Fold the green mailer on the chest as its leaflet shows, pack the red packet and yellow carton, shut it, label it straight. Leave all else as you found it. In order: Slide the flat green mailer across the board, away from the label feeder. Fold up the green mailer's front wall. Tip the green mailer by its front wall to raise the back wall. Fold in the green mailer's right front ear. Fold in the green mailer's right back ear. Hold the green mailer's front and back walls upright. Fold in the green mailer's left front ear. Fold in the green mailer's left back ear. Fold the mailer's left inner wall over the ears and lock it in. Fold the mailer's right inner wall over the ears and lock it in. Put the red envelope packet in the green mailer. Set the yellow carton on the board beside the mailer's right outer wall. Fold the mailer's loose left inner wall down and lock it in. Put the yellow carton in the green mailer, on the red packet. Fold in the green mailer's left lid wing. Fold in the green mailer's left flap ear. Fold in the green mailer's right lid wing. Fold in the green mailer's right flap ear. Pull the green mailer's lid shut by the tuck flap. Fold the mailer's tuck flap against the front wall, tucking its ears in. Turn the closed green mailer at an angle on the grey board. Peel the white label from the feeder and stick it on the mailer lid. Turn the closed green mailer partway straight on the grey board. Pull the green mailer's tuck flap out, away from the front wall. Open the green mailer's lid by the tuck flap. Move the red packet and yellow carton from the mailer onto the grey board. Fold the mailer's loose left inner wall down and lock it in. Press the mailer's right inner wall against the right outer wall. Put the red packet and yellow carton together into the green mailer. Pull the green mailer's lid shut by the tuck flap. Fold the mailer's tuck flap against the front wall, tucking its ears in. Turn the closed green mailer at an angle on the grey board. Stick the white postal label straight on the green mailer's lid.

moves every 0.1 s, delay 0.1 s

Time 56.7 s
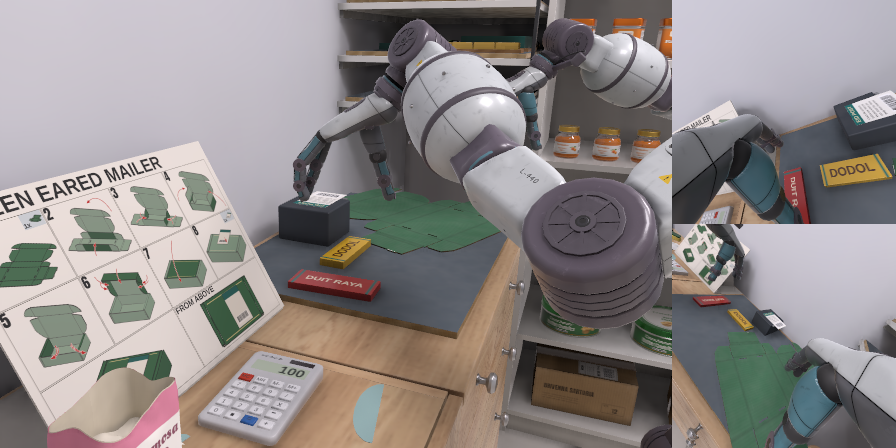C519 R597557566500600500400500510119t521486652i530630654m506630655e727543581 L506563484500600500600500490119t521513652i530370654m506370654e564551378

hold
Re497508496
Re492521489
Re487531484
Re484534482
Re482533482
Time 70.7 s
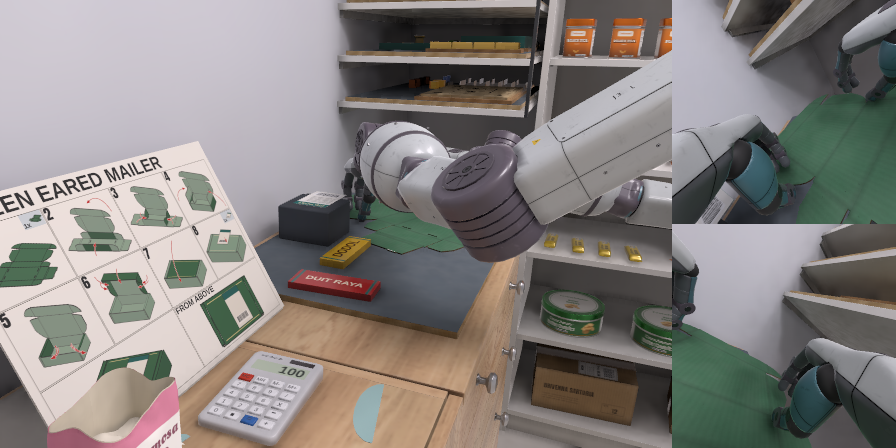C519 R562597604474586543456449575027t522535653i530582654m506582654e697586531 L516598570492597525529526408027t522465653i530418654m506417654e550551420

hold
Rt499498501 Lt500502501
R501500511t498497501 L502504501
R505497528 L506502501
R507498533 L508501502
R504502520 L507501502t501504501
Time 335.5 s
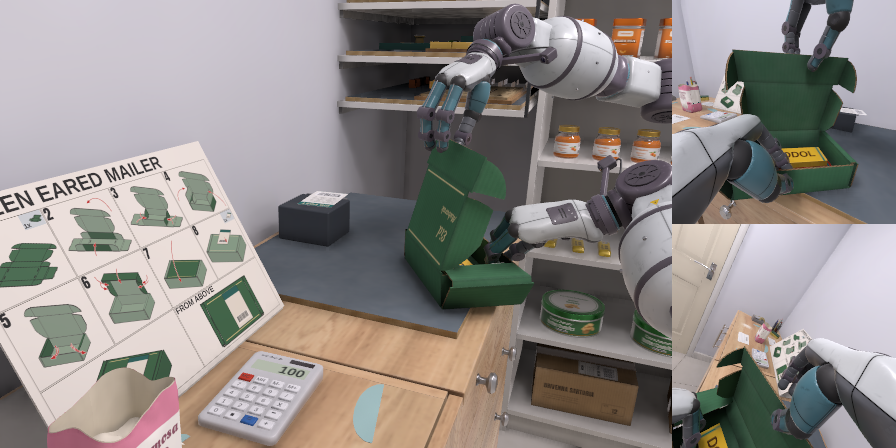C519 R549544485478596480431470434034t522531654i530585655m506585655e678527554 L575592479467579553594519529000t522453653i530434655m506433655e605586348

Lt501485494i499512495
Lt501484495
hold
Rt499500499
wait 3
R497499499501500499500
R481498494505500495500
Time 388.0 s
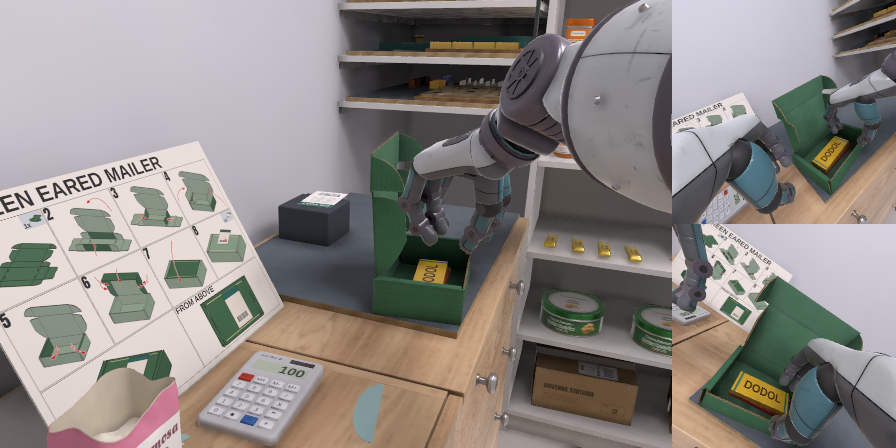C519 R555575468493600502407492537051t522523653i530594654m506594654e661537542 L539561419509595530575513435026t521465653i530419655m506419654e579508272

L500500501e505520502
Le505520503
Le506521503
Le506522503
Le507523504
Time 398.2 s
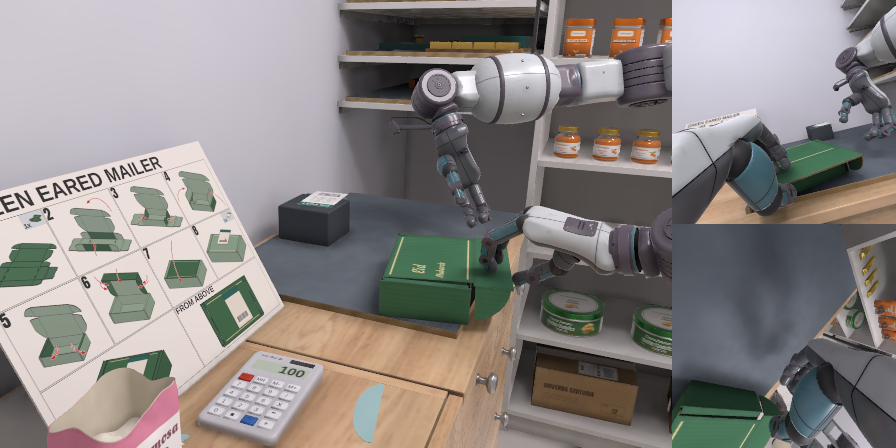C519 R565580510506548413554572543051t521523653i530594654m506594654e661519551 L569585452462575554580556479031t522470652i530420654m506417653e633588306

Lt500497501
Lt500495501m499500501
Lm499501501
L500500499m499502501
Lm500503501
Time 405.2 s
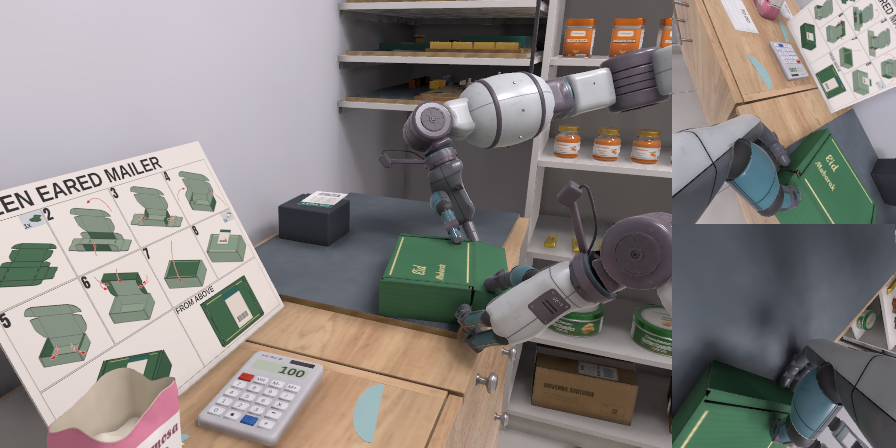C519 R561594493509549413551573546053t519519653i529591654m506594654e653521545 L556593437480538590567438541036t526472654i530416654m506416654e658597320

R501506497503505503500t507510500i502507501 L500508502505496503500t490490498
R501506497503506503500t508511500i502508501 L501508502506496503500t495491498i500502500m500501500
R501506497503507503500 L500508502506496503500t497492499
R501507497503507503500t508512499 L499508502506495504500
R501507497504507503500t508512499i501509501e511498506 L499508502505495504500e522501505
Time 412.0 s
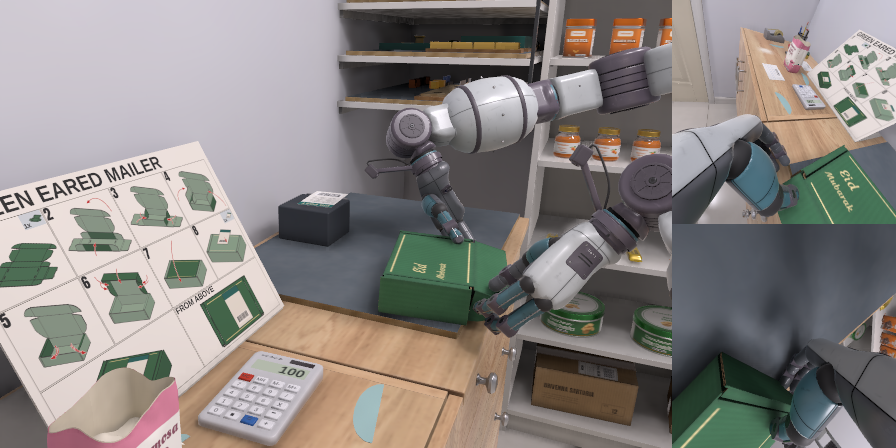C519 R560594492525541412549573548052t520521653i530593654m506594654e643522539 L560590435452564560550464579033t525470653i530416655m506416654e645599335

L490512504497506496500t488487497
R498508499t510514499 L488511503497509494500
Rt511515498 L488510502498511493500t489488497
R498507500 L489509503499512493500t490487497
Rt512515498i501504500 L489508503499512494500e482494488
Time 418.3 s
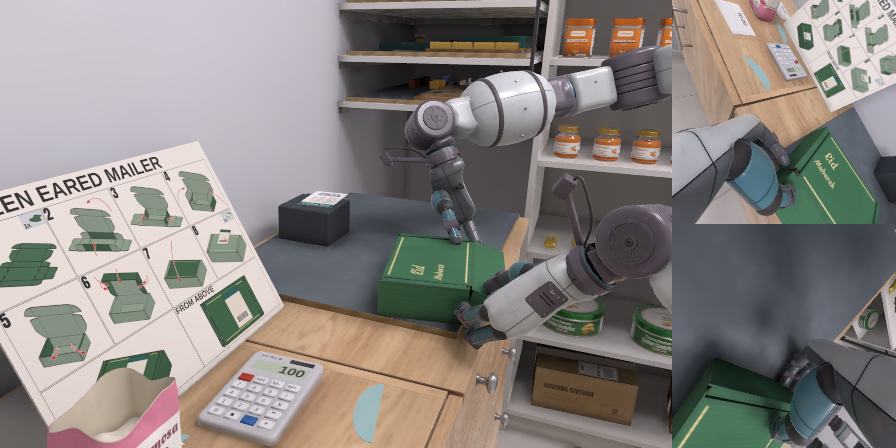C519 R560594492507549413550574545052t521521653i529593654m506594654e653521546 L555593437482541589567439542032t523469653i530416655m506416654e652596318

Lt498499501
hold
Rt507514499 L499503501t497498500
Ri501502501
R500508499500499498500t507515499 L499502501498500500500t496498499
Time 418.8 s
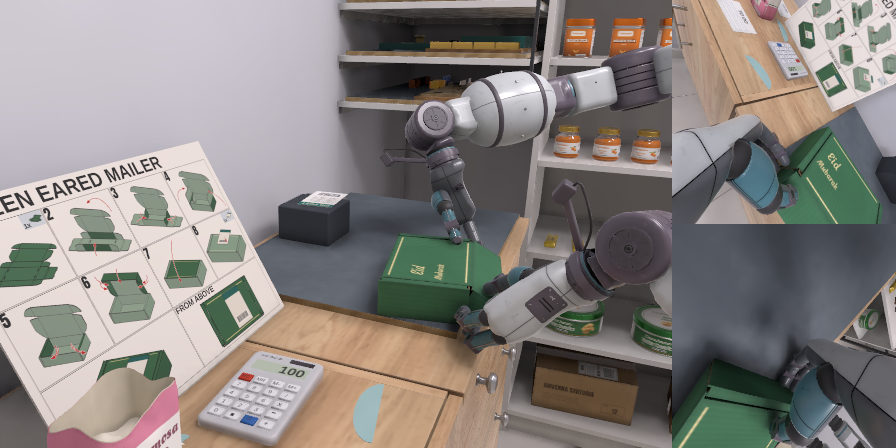C519 R560594492507548413550574545052t521520653i530592654m506594654e653521546 L556594437482541589567439542033t523470654i530416655m506416654e653596318

R499508499499496496500 L499501501493498500500
R498508499498494495500 L500500501488496500500t496497499e487503515
R498509499498493494500i501503500 L500499501485496499500
R498509499497492494500t508515498i501504500 L500499501485496499500t496496499
R498509499497492495500t508516498 L500500501485496500500t496495499
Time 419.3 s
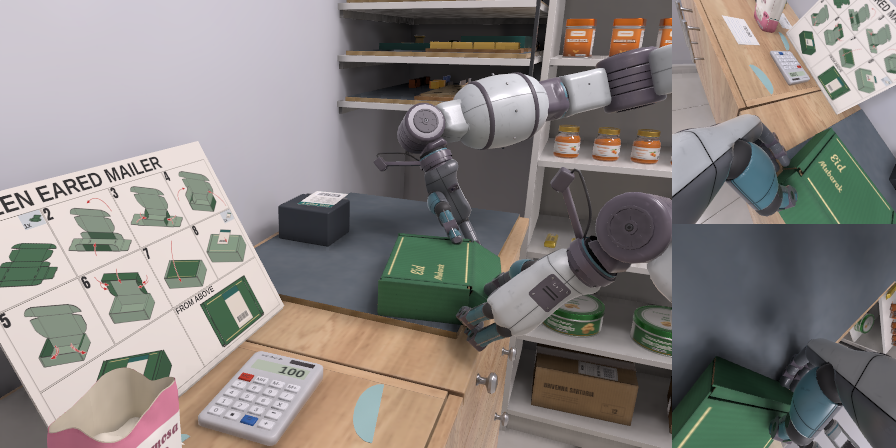C519 R560594493517544412551573546052t520520654i530592655m506594654e647522542 L556593437478554581564446554034t522470654i530416655m506416654e647597325

R498509498498493495500 L501501501486494501500
Rt508516498i501505500 L502502501488489504500
Rt508517498 L505503501491484506500t497494499e507505523
L507503501492482508500
Ri502506501 L505503502494485507500
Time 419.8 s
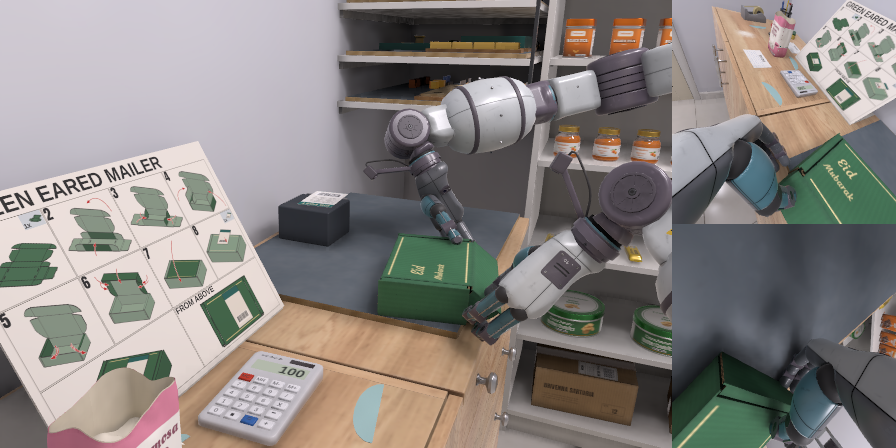C519 R560594493525540412550572547052t521521653i529592654m506594654e643522539 L557593436461566564555461573033t520469653i530416655m506416654e648599336

L502503502496491504500
Rt509517498 Lt499496499
hold
hold
Ri502506500 L496483497t500497499
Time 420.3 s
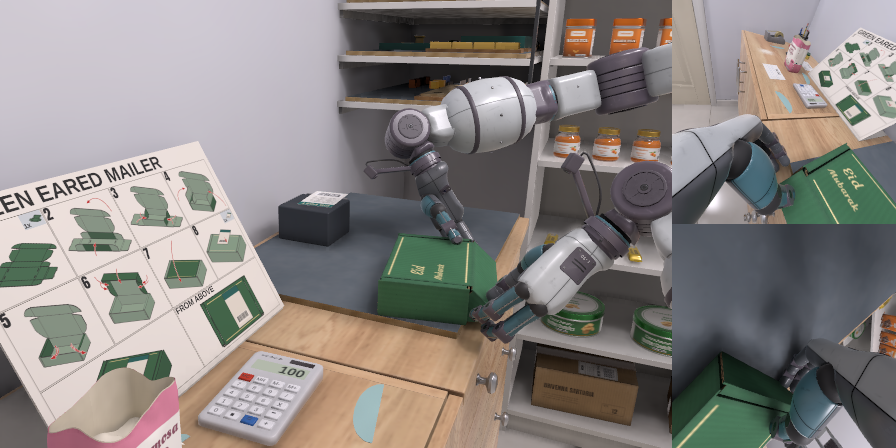C519 R560594493525540412550572547052t521521653i530593655m506594654e643522539 L559594436451566557549467581031t520467653i530416655m506416654e649600339

L495466494498500500500t500499500i500498500m500499501e484498508
L495467496495505501500t501505500i500495500m500495500e475496503
Rt509517498 L495483502491511501500t501511501i500491500m500492500e472495495
L495492505488514501500t501511501i500492500m500492500e472494492
Ri502506501 L494491506488514502500t501508500e471492492
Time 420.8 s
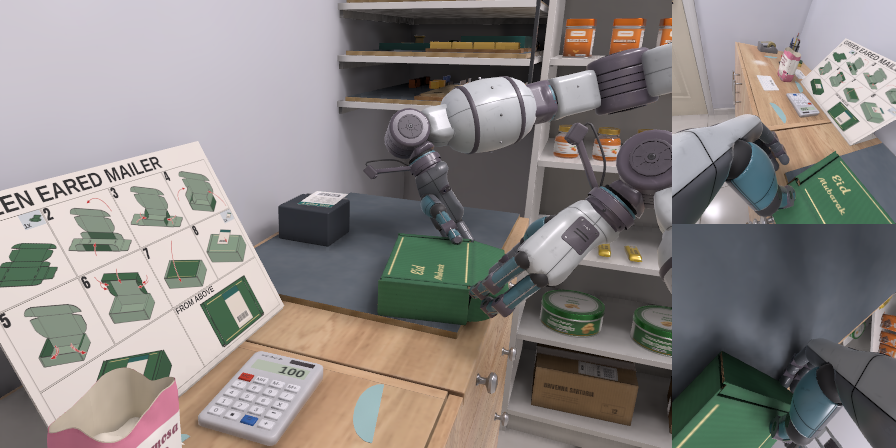C519 R560594493525540412550572547052t521522653i530593654m506594654e643522539 L557583435456570556557474578042t520472653i530410655m506410654e639598339

L496492506488514502500t501504500e472491491
L496493506488514502500
L495493506488515501500
Ri502506500 L495493506489515501500
L495493506489514501500
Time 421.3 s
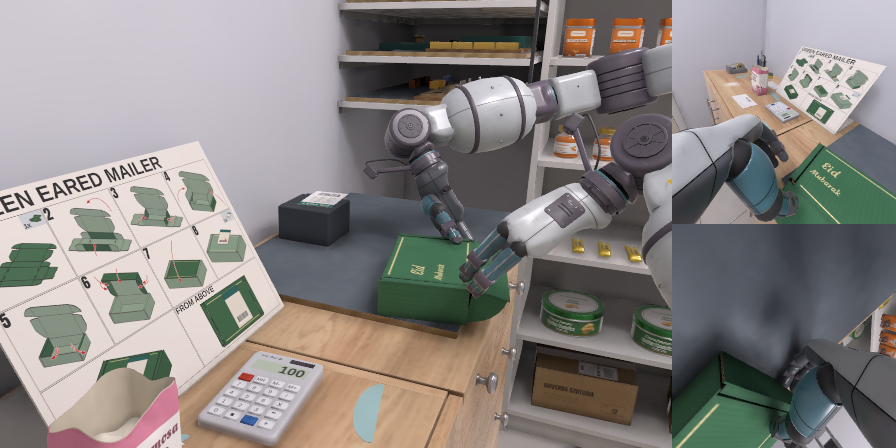C519 R560594493525540412550572547052t521522653i530594655m506594654e643522539 L556579437466580549576492565051t521478653i530406655m506406655e625594335

Rt510516498 L496493506489514501500e472488494
L495493507488514502500
L495494507488515502500
L497497510489515501500
L499499513489514501500
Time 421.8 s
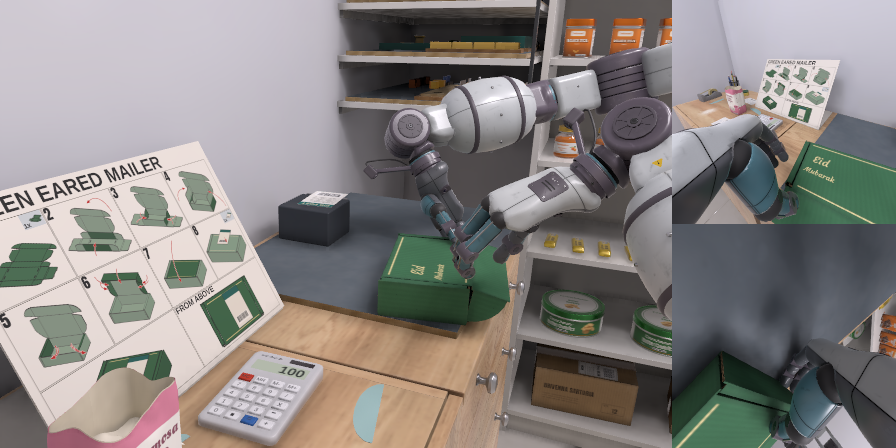C519 R560594492525540412550572547052t521522653i530594655m506594654e643522539 L555575440474588539590507544051t521478653i530406655m506406655e612588333

L500501515489514501500
L499502516488514501500
L499502516488514501500e477487504
L499502516489514502500
L499501515489515502500
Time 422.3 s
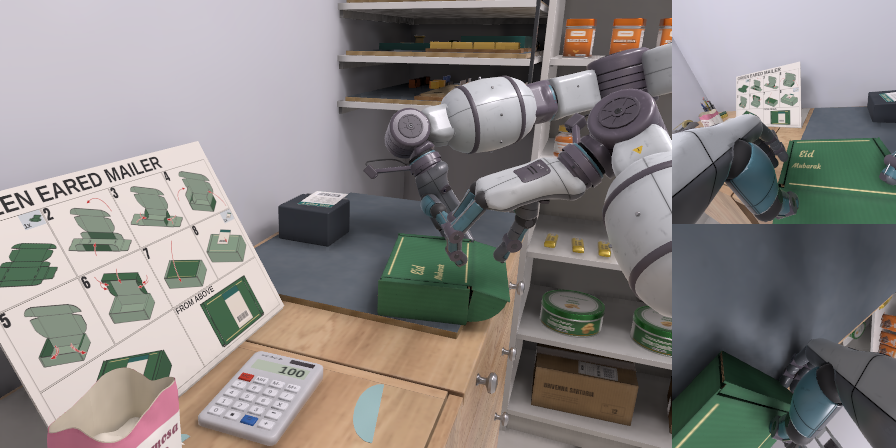C519 R560594492525540412550572547052t521522653i530594655m506594654e643521539 L556576447480595525597516518051t521478653i530406655m506406655e601582336

L500502515489515501500
L500502516489514501500
L500502516489514501500
Ri501507501 L500502516489514501500
L499502514489514501500
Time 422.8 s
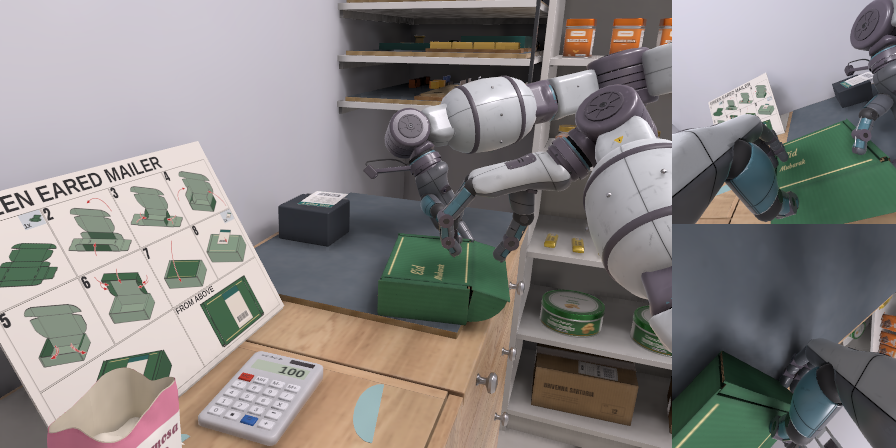C519 R560594493525540412550572547052t521522653i530594655m506594654e643522539 L557576454481598510597520490051t521478653i530406655m506406655e592576340

L499502510493509501500e487491505
hold
Ri501507500
hold
hold
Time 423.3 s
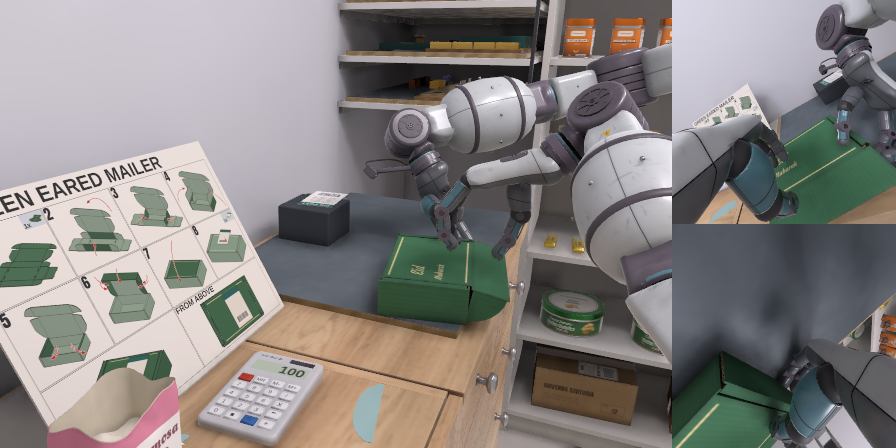C519 R560594493525540412550572547052t521522653i530594655m506594654e643522539 L557577456481598504596520478051t521478653i530406655m506406655e589574342

hold
hold
L498501501
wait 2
Rt509516497i502507500
hold
L499507504
Rt509515498 L500517510
L501526516500501501500
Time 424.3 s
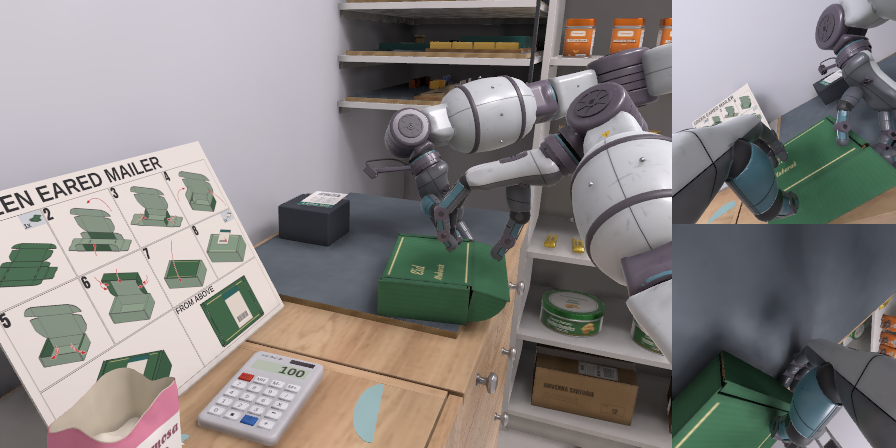C519 R560594492525541412550572548051t521522653i530594654m506594654e643522539 L557579458481598504596520478051t521478653i530406655m506406655e590575342

L502528518
R502503503 L501524513501501504500e507505500
R503491509i502506500 L502518506503500510500e506504492
R500484513500497502500 L503513502503500512500
R494484511498492508500t504511498i499498500 L503512500502500508500i500499500m500499501
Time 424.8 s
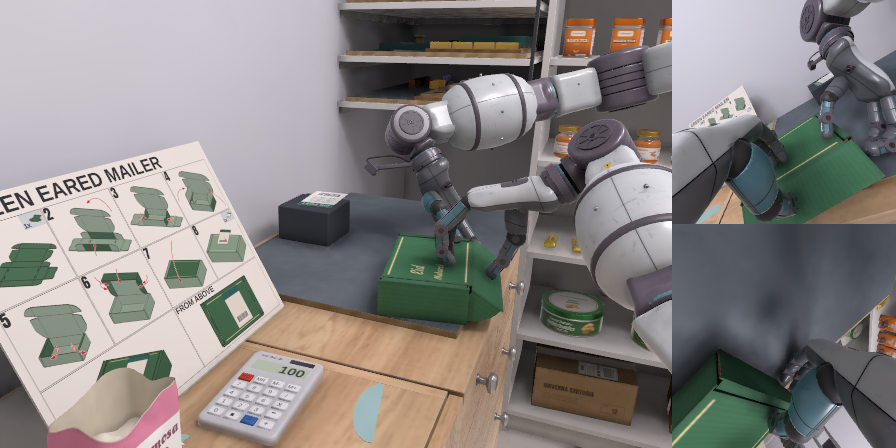C519 R561590495526541413549573548044t529533652i532600654m506594654e644520541 L558587463469595507592532479052t521478653i530406655m505406654e593577342

R488487506497487512500t499501500i498495500 L501510501501501504500t501500500
R485489503497486513500t493490502i498495500e495489500 L500509500501501503500m501500501
R484489503497486514500t492487502 L500509500501500503500
R486490503497486514500t494489501i500498500 L500509501501500502500m501501501
R487491504497486514500 L500509501501500502500
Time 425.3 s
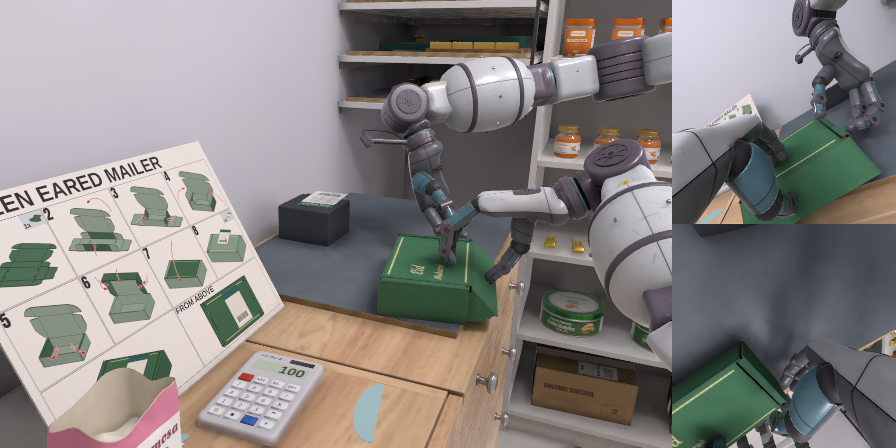C519 R555584497536543418518583552049t522524653i530595654m506594654e643515541 L558588463461592509589540479052t521478653i530406655m506405654e595578340

R487490504496486514500 L500509501500501502500t501501501
R486490504496486514500 L499509500500501503500t502501501
R486491503497486513500 L499509500501500503500
R486491503497486514500 L499509500501500503500m501503500
R486490503497486514500 L499509500501500503500t502501500
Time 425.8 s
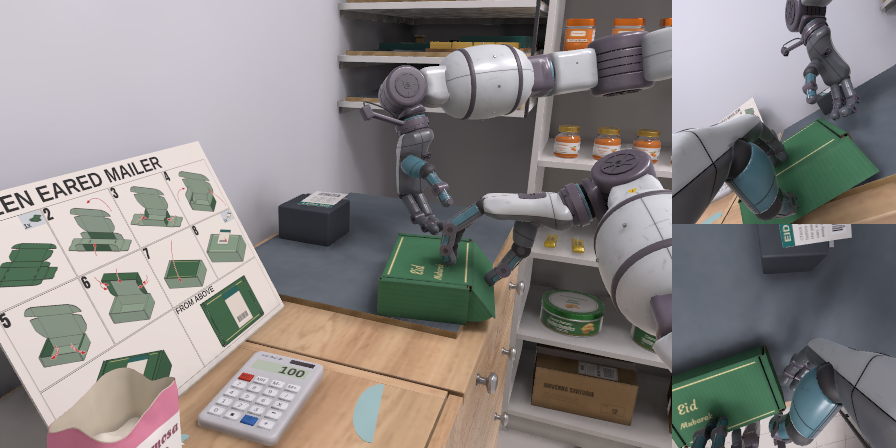C519 R548578499545549425484587547051t522522653i530594654m506594654e642513541 L558589463456589511587545480052t521478654i530406655m506404655e596579339

R487492502497486514500 L499509500501500503500
R488495498497487513500 L499509501500500503500m501504500
R489499495496487513500 L499509501500500502500
R489500495496487513500e501501500 L498508501500500502500t501501500m500505500
R489501495497488512500e501501500 L498508500
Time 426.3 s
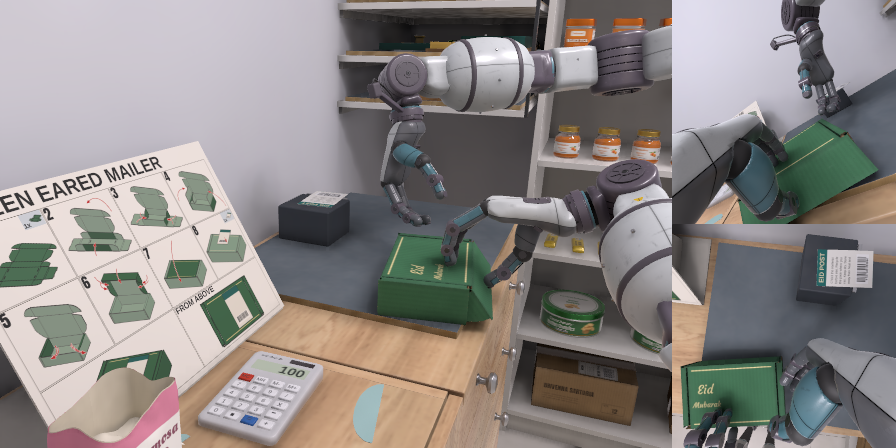C519 R543575498550556434454582534051t521522653i530594654m506594654e642513541 L559589463452587511584550480053t522478653i530406655m506404655e597579338

R489500495497488512500e501502500 L498508500501501501500
R490501494497487513500 L498509500501501502500m500505499
R489499494497487513500
R489499495497488513500 L498509501500500502500m501506499
R489500495496488512500 Lm501506499
